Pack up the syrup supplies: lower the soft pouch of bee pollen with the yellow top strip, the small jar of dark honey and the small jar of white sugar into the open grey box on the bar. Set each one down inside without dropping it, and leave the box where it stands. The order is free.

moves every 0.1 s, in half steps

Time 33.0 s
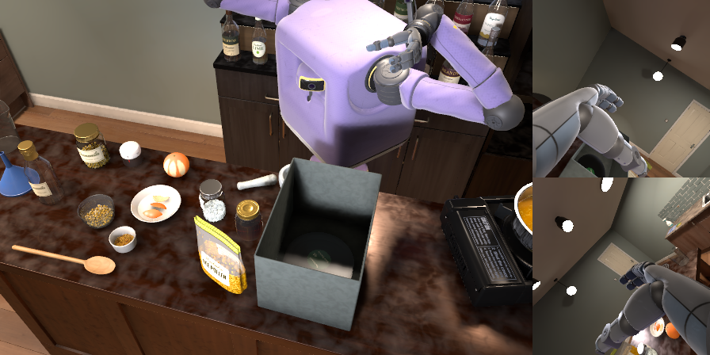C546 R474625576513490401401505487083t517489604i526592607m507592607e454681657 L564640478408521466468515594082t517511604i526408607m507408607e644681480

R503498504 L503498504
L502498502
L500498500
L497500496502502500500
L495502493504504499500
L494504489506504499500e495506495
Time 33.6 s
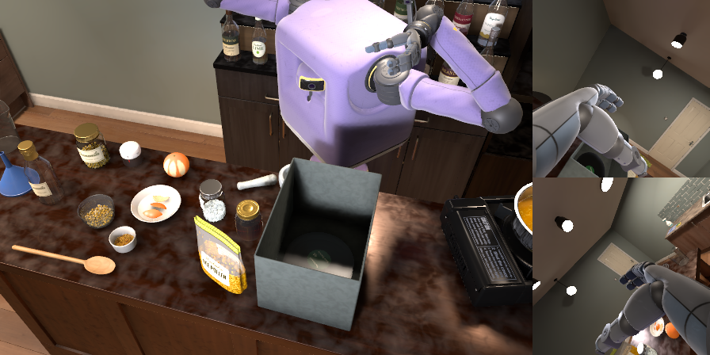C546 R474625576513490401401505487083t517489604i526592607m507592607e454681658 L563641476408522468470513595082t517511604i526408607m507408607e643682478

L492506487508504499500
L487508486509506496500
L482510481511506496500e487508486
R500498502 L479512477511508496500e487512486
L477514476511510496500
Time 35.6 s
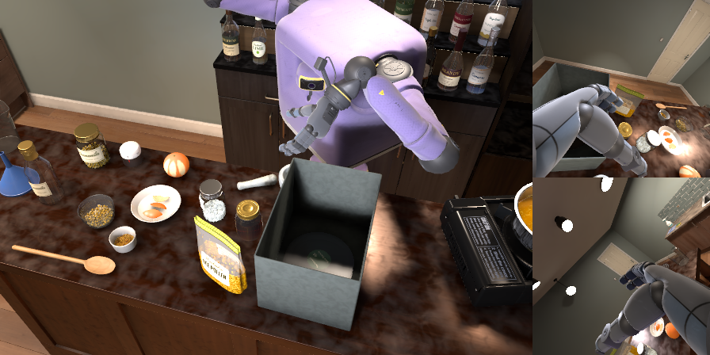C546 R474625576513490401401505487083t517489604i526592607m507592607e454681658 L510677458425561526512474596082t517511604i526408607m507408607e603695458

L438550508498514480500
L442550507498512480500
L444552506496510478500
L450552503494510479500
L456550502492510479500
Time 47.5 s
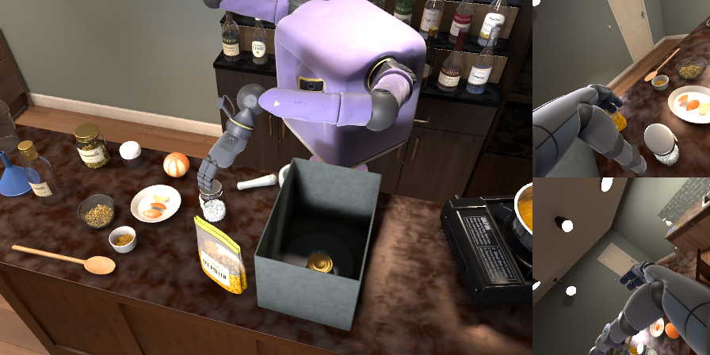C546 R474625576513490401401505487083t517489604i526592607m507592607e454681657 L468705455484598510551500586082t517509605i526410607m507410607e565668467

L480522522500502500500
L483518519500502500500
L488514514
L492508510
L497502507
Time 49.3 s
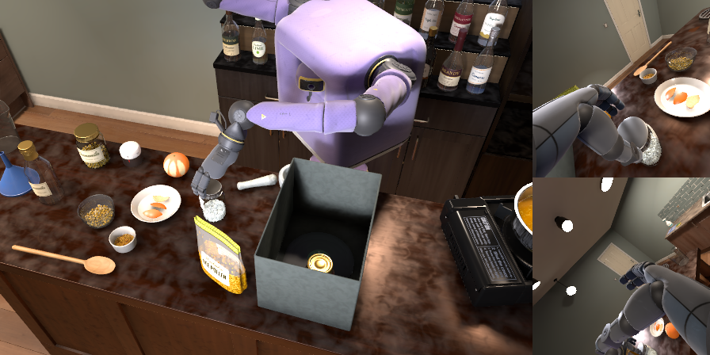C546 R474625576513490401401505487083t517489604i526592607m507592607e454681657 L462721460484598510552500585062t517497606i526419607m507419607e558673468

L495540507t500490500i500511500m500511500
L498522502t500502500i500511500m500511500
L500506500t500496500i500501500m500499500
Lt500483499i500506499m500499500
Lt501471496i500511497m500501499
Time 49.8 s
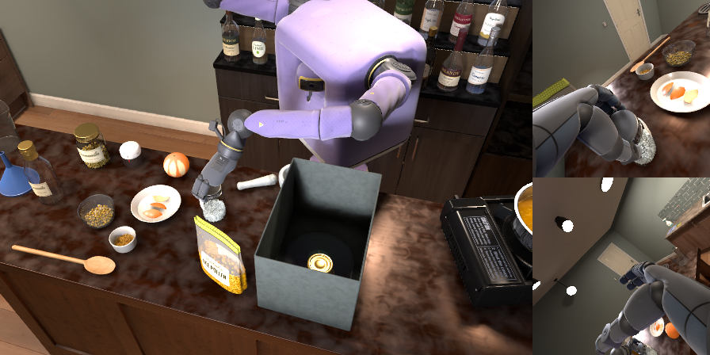C546 R474625577513490401401505487083t517489604i526592607m507592607e454681657 L461726461484598510552500585052t517495606i526427607m507427607e556676468

L502500502t501473496i500515497m500505499
Lt500474495i500519496m500510498
L502494500t500475496i500520496m500511499
L502484500
L502466500
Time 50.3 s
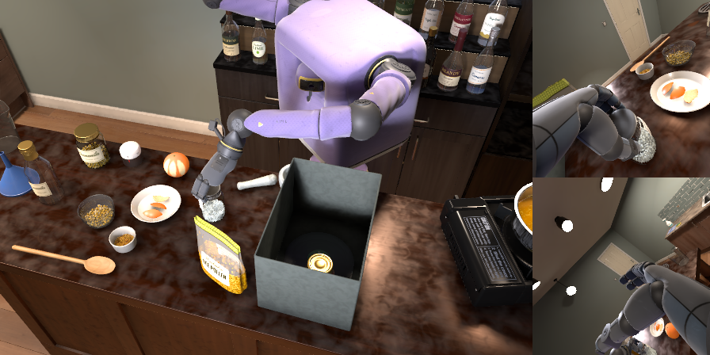C546 R474625576513490401401505487083t517489604i526592607m507592607e454681657 L461726461484598510552499585050t518492606i526427607m507426607e556676468

L502450502
L505452503e498476509
L505462503e497484507
L502478502e497492505
hold
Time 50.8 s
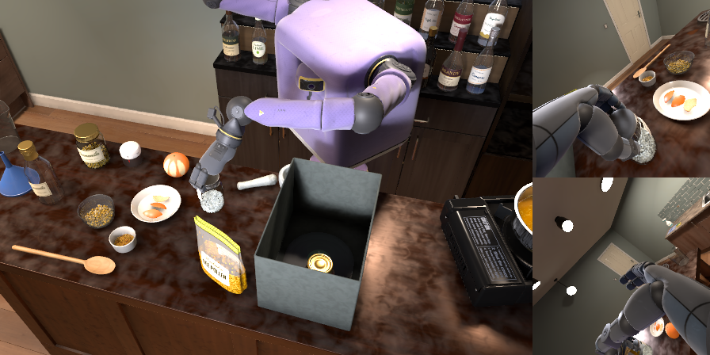C546 R474625576513490401401505487083t517489604i526592607m507592607e454681657 L461717461484598510552500585050t518492606i526427607m507427607e557671469

hold
hold
Lt499474495
L504492501
L504472501
L504446501
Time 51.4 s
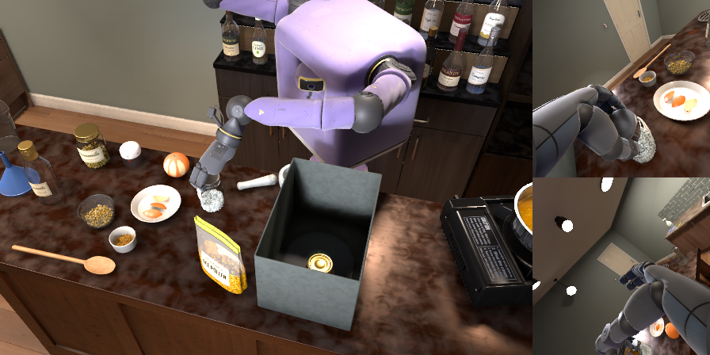C546 R474625576513490401401505487083t517489604i526592607m507592607e454681657 L461715461484598510552500585050t518492606i526427607m507426607e557670470

L504420501
L508402499
L513392495500502500500
L519394492e501464518
L526396487e506460519
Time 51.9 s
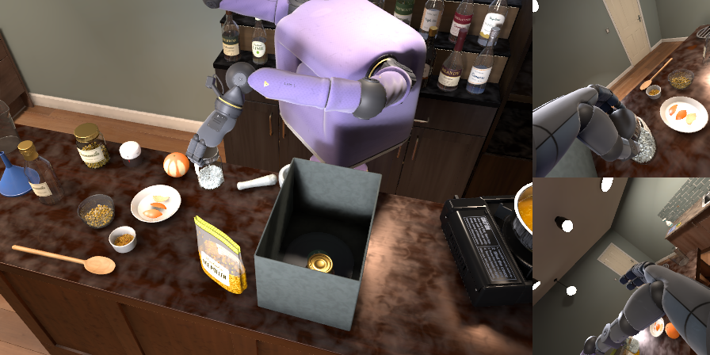C546 R474625576513490401401505487083t517489604i526592607m507592607e454681657 L463690459484598511553500585050t517492606i526427607m507426607e558662473

L533396480e510464519
L544402473498502500500e512470512
L553412468e520476507
L566426459e528482499
L574442451e539490491
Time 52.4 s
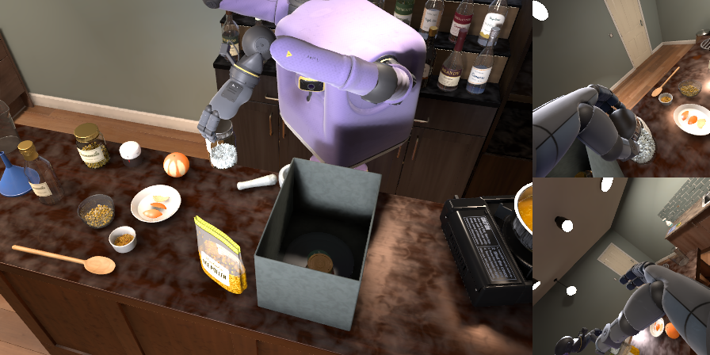C546 R474625576513490401401505487083t517489604i526592607m507592607e454681657 L475666451484598510553500585050t518492606i526427607m507426607e565654475

L581462446500502500500e547500481
L587476443e554508476
L589490443e560516474
L589498443t498474495e561520476
L589508445500502500500e561526476
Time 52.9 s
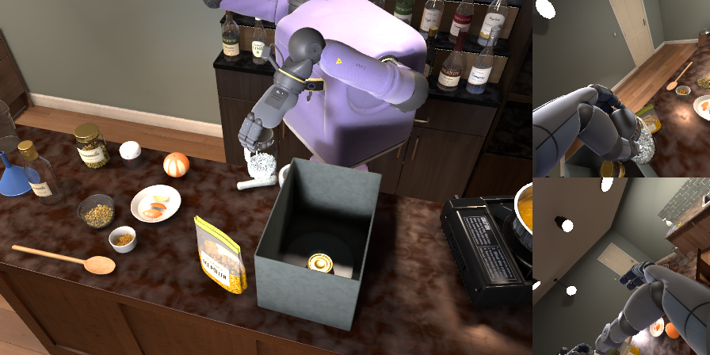C546 R474625576513490401401505487083t517489604i526592607m507592607e454681657 L498661435484598510554500584050t517492606i526427607m507426607e581657468

L587516445e559532479
L582532448e559538479
L575548453e557544479
L555568465e554550482
L533586480500502498500e546554485
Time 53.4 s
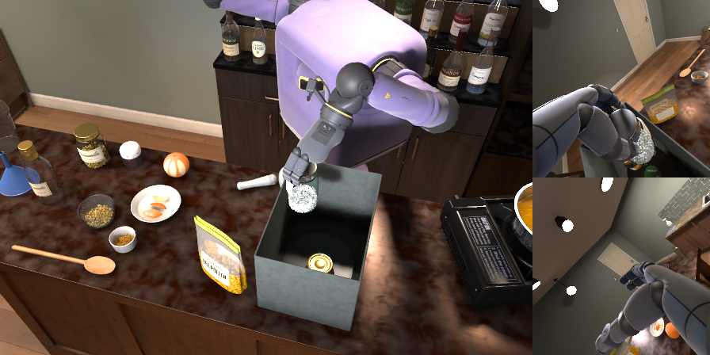C546 R475625576513490401401505487083t517489604i526592607m507592607e454681657 L519673421484598511555500584050t516492605i526427607m507426607e598669462

L509594494e532550488
L495600505e529546492
L491600508
L493598505500502500500t501474496
L499594504
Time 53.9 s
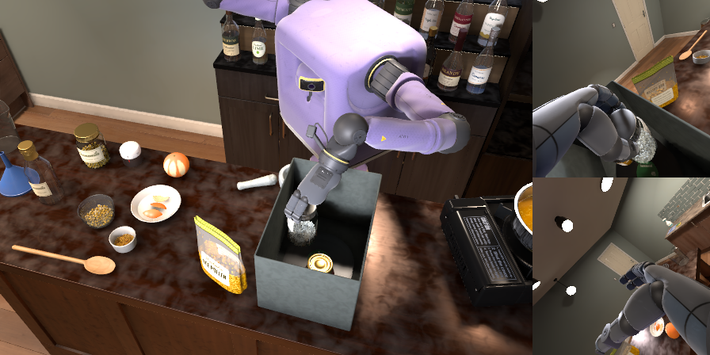C546 R474625576513490401401505487083t517489604i526592607m507592607e454681657 L518702421485598511556499583050t516492606i526427607m507426607e607681460

L501588504
L501572504
L501554504
L501538504
L500528502
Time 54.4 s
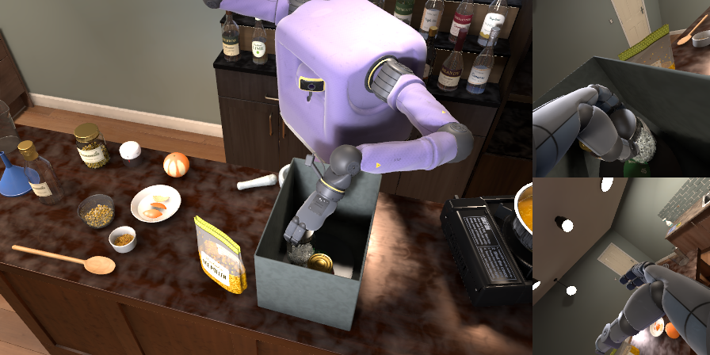C546 R474625576513490401401505487083t517489604i526592607m507592607e454681657 L518721421485598511557499582050t516492606i526427607m507427607e610688460

L500518502
L503512504
L503504504
hold
L500500502500500500500
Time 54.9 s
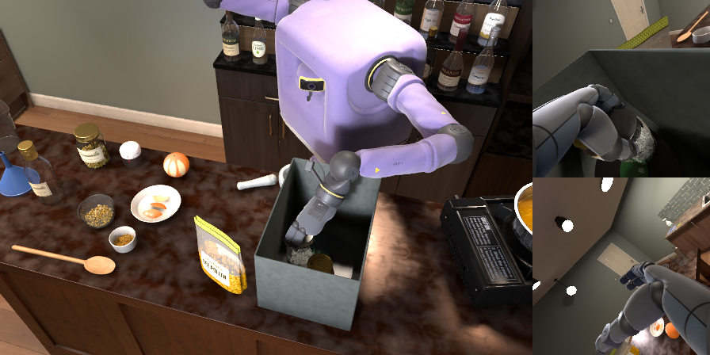C546 R474625576513490401401505487083t517489604i526592607m507592607e454681657 L518724421485598511557500582050t516492606i526427607m507427607e610689460

hold
Lt501480497i500514497m500507499
Lt500493500i500505500m500502500
L502498502t500501500i500499500m500499500
Lt499503500i500497500m500497500
Lt499504500i500495500m500495500
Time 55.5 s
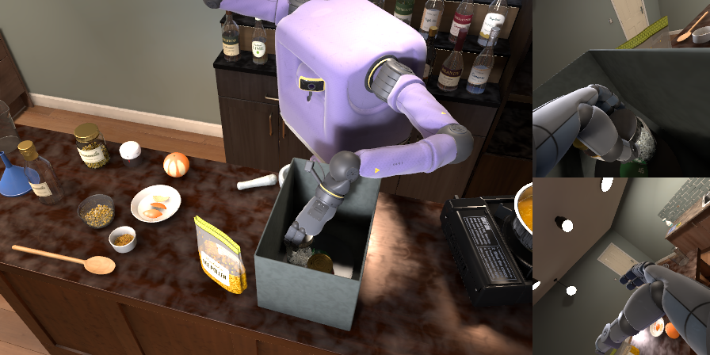C546 R474625576513490401401505487083t517489604i526592607m507592607e454681657 L518724421485598511557500582054t517495606i526425607m507425607e610689460

Lt500513499i500489500m500486500
Lt500513499i500491500m500491500
Lt500507500
Lt500500501
L501494504
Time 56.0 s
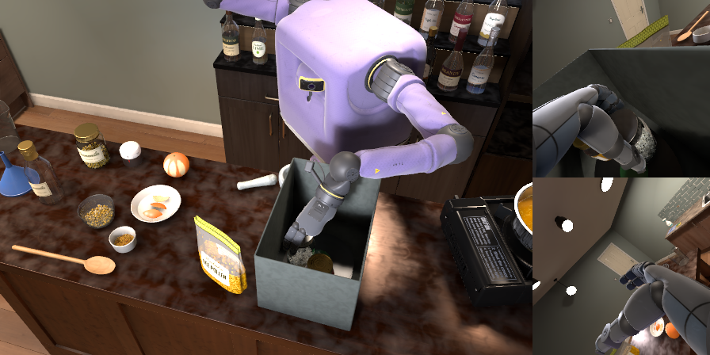C546 R474625576513490401401505487083t517489604i526592607m507592607e454681657 L518725421485598511557500582077t516507605i526415607m507415607e610689460

L499494506
hold
Lt500499500
hold
hold
L503476504498500500500
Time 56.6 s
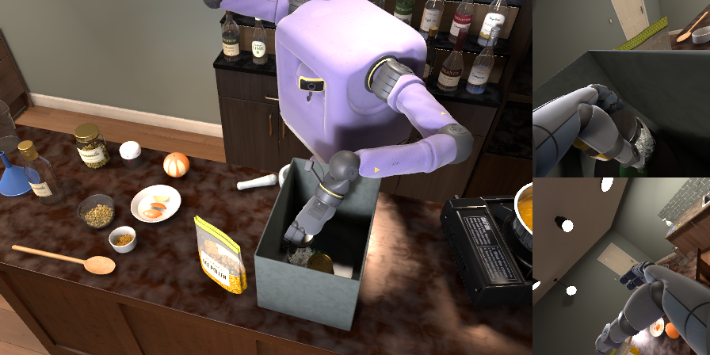C546 R474625576513490401401505487083t517489604i526592607m507592607e454681657 L518724421485598511557500582074t517504606i526415607m507415607e610689460

L503450504
L501424504492500501500e492476501
L501406504488502502500t500495500i500506500m500506500
L499398504484502503500t500489500i500512500m500512500
L491400504482502503500t500490500i500512500m500512500
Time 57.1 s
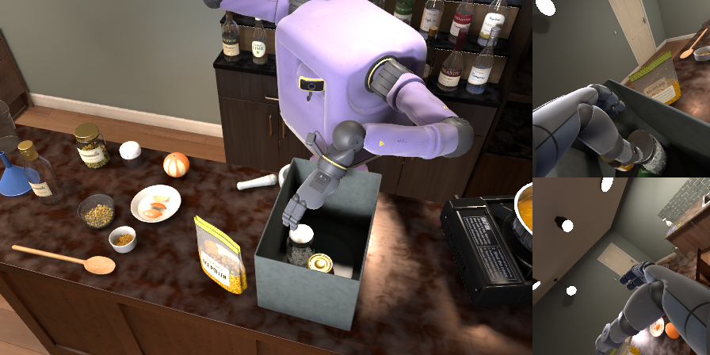C546 R474625576513490401401505487083t517489604i526592607m507592607e454681657 L518702421483598501557509581058t517497606i526423607m507423607e609684460

L470406502480502504500t500491500i500510500m500510500
L449418497480502504500t500498500i500505500m500505500
L427446491482502503500t500498500i500503500m500503500e433454502
L410474488482502503500t500498500e423460504
L404492488480502504500e418472505
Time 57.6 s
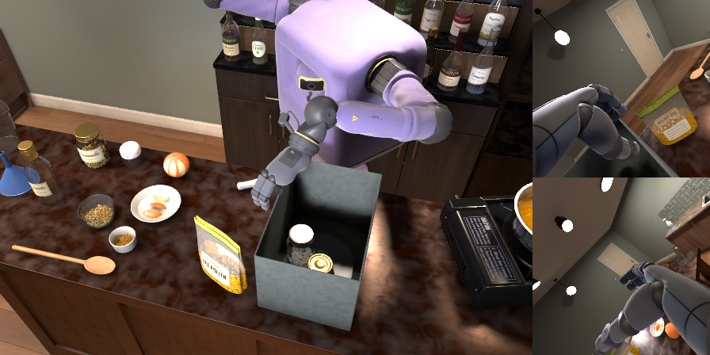C546 R474625576513490401401505487083t517489604i526592607m507592607e454681657 L499687418480597485559524577046t517491606i526430607m507430607e594673461

L404506488480500504500t500498500e416484508
L413514490483500505500i500503500m500502500e424496508
L425518492485502505500t500492499i500507499m500504499e432500509
L442516493489502504500t500498500i500502500m500501500
L456514494i500498500m500498500
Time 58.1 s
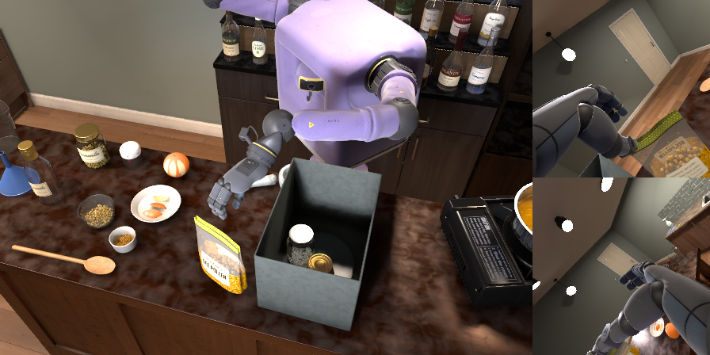C546 R474625576513490401401505487083t517489604i526592607m507592607e454681657 L478691414477593472559536572038t517487606i526433606m507433606e576671463

L467512496496500501500t500503500
L475510499
L482506499
L488502500
L494500501
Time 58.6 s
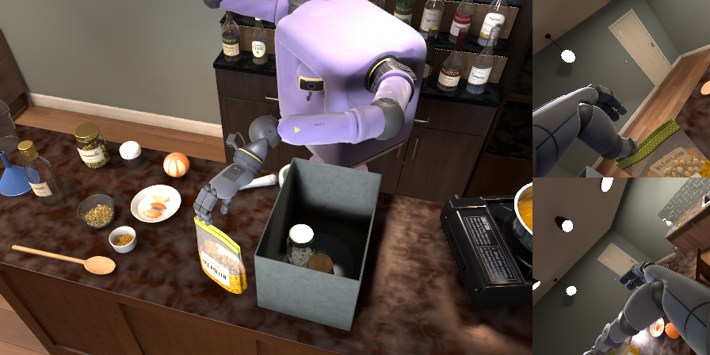C546 R474625576513490401401505487083t517489604i526592607m507592607e454681657 L471694413477593471559537572043t517489606i526431607m507431607e568672464

hold
L503498504
hold
L502500502
L498518502
L497540505t500494500i500505500m500505500
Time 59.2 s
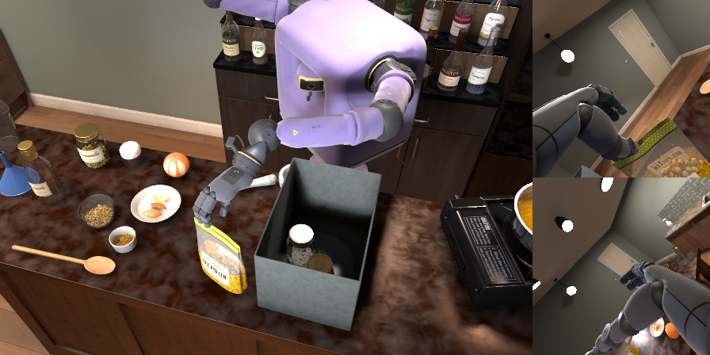C546 R474625576513490401401505487083t517489604i526592607m507592607e454681657 L471697413477593471559537572043t517489606i526431607m507431607e568673464

L495558505
L494566503i500505500m500505500e491524496
L494558501t500496500i500505500m500505500e492518500
L498542500t500496500i500505500m500505500
L500522500t500496500i500505500m500505500
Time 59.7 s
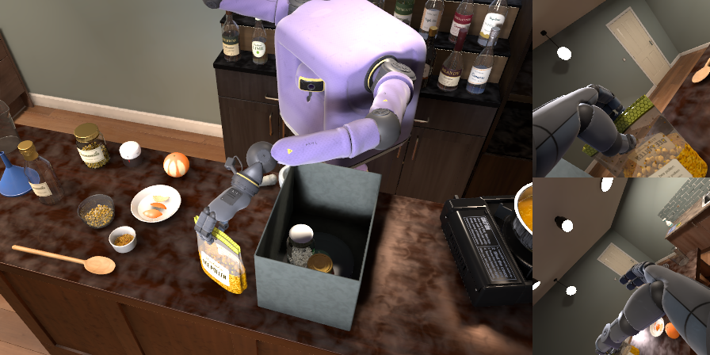C546 R474625576513490401401505487083t517489604i526592607m507592607e454681657 L469713413477593471559537572027t517482606i526439607m507439607e567679463

Lt500496500i500505500m500505500
Lt500495500i500505500m500505500
Lt500495500i500505500m500505500
Lt500495500i500505500m500505500
Lt500495500i500505500m500505500
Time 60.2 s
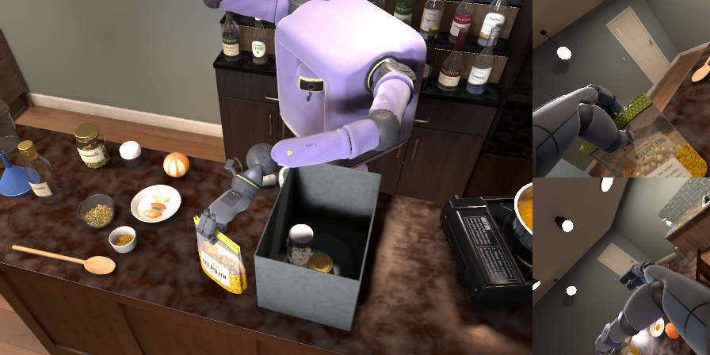C546 R474625576513490401401505487083t517489604i526592607m507592607e454681657 L469713413477593471559537572012t517475606i526447607m507447607e567679463

Lt500495500i500505500m500505500
Lt500495500i500505500m500505500
Lt500494500i500505500m500505500
Lt500494500i500505500m500505500
Lt500494500i500505500m500505500
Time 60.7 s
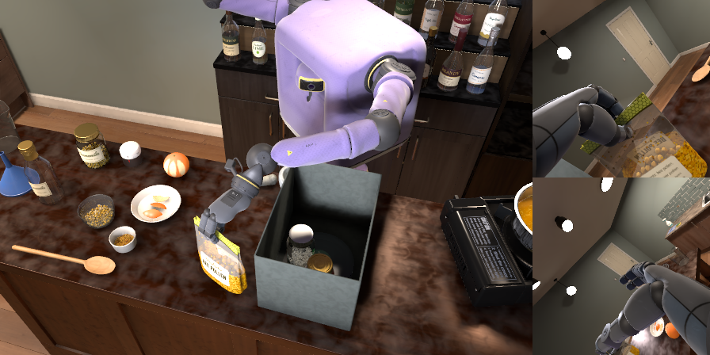C546 R474625576513490401401505487083t517489604i526592607m507592607e454681657 L469713413477593471559537572001t517470607i526453607m507453607e567679463

Lt500492500i500506500m500506500
Lt500495499i500503499m500502499
L503496504t500489496i500507496m500506497
L503490504t501482494i500513494m500510496
L502482502t501479494i500514495
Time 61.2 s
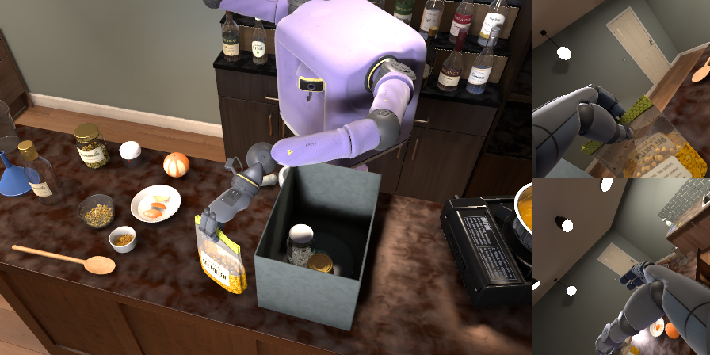C546 R474625576513490401401505487083t517489604i526592607m507592607e454681657 L469712413477593471559537572000t517471608i526456607m507456607e567679463

L502468502m500509497
L503456504
L501456504i500512494
L503464504t501477493
L503480504
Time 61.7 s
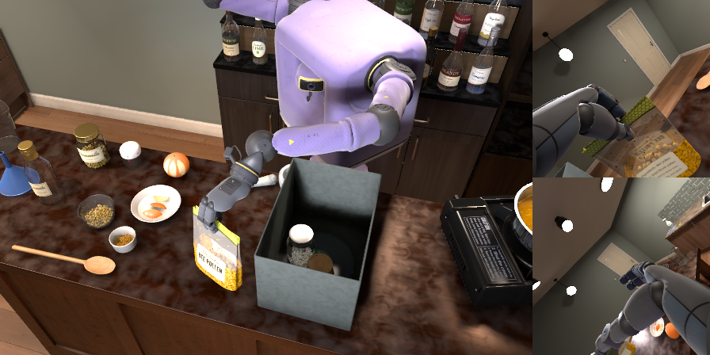C546 R474625576513490401401505487083t517489604i526592607m507592607e454681657 L469703413477593471559537572000t517471608i526456608m507456608e566676464

hold
hold
hold
hold
hold
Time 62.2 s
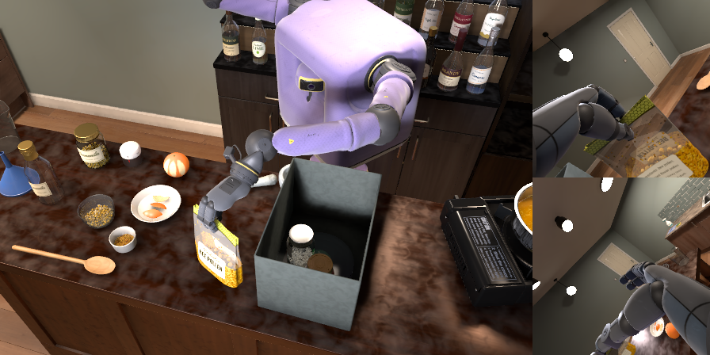C546 R474625576513490401401505487083t517489604i526592607m507592607e454681657 L469703413477593471559537572000t517472608i526456608m507456608e566676464

hold
hold
hold
hold
hold
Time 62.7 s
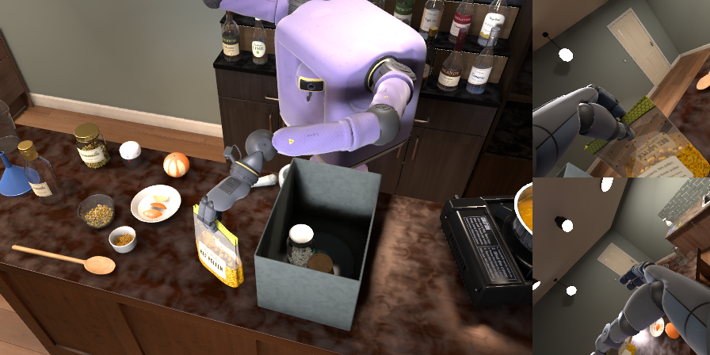C546 R474625576513490401401505487083t517489604i526592607m507592607e454681657 L469703413477593471559537572000t518472608i526456608m507456608e566676464

hold
hold
L503474504
L503448504
L503424504e485470515
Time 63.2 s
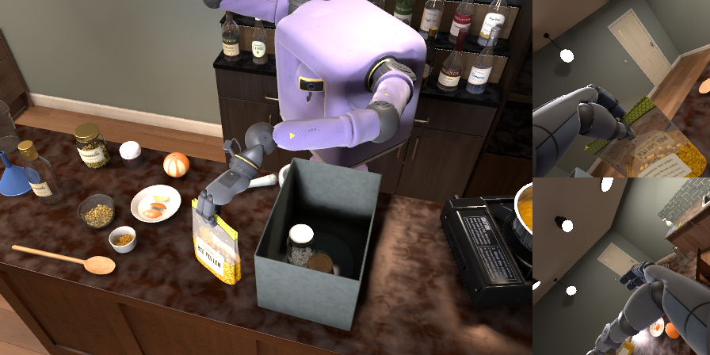C546 R474625576513490401401505487083t517489604i526592607m507592607e454681657 L469696413477593471559537572000t519472608i526456608m507456608e566674465

L503408504e477464521
L507394505e476462525
L509390506e471460530
L516388509502498500500
L527388513504496497500
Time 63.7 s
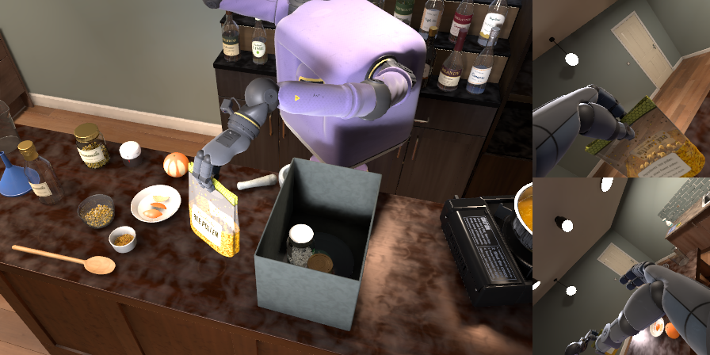C546 R474625576513490401401505487083t517489604i526592607m507592607e454681657 L472668414477593472558536573000t519472608i526456608m507456608e560663471

L540394519506494497500
L553402523507492495500
L568416528509492494500
L582430534509492494500
L596452535511490494500e570470491
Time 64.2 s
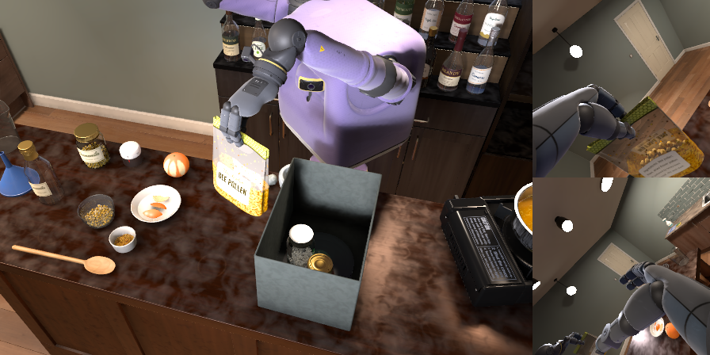C546 R474625576513490401401505487083t517489604i526592607m507592607e454681657 L489645420484596478554527580000t520471608i526456608m507456608e563652477

L603468538511490494500e584478482
L605484539511490494500e587494477
L605496539511490494500e584504480
L605508537511490492500e582514481
L601516538511490492500e578520481
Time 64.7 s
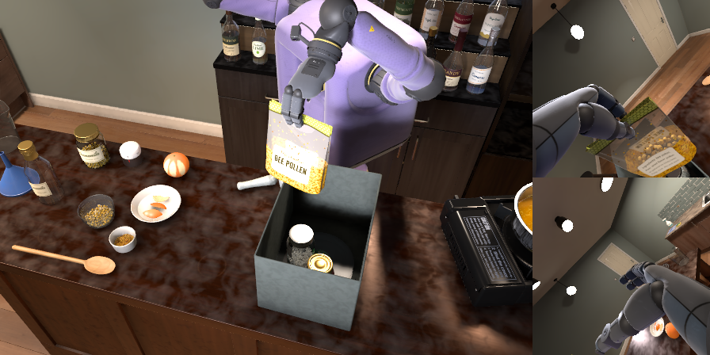C546 R474625576513490401401505487083t517489604i526592607m507592607e454681657 L517644431491599487547516587000t520471608i526455609m507455609e588651472

L596530537511492494500e576532480
L589548532511492494500e569544479
L568570524513490493500e557552479
L542588517511490492500e543554480
L518600511511492492500e529556480
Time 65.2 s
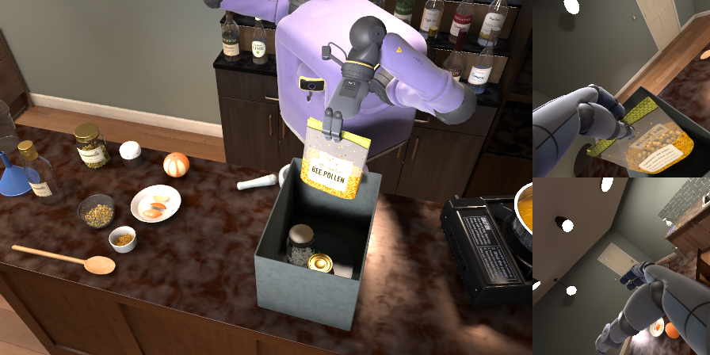C546 R474625576513490401401505487083t517489604i526592607m507592607e454681657 L535663437498600496540505592000t519470608i526455609m507455609e606663466

L504606509509494494500e523554483
L499606506506496497500e522554486
L499606506504496499500e520554488
L499602504502498500500e523552492
L500596502e522546496
